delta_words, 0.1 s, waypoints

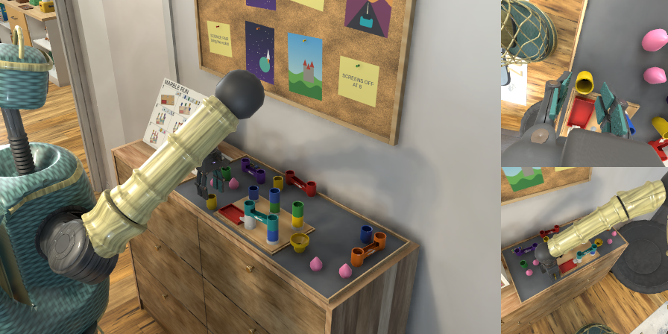R -163 940 1507, 0 100 0, 76 0 65, 55. Base. Camera 1026, -1 49 87, 100 3 0

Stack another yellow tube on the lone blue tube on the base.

R down 25 tipaway 0 B500500500
